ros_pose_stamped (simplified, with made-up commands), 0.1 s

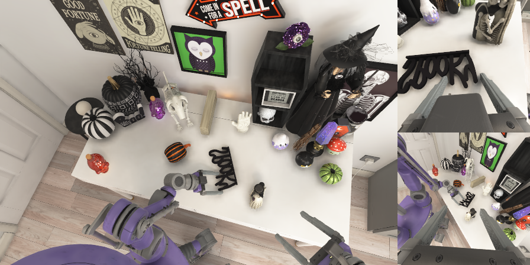R 363 -59 471, -12 76 -64, 99 14 -2, 80. L 299 250 16, 69 -25 -68, -34 -94 -1, 80. Camera 190 -41 1213, 12 42 -90, 87 -49 -11
right_pose: {position: {x: 0.3633, y: -0.0592, z: 0.4709}, orientation: {x: -0.594, y: -0.682, z: -0.274, w: 0.328}}
right_gripper: {position: 0.0800}
left_pose: {position: {x: 0.2985, y: 0.2504, z: 0.0156}, orientation: {x: 0.903, y: -0.160, z: 0.394, w: 0.066}}
left_gripper: {position: 0.0800}

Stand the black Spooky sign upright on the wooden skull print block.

right_pose: {position: {x: 0.3633, y: -0.0593, z: 0.4707}, orientation: {x: -0.594, y: -0.682, z: -0.274, w: 0.328}}
left_pose: {position: {x: 0.2994, y: 0.2510, z: 0.0147}, orientation: {x: 0.903, y: -0.160, z: 0.393, w: 0.067}}
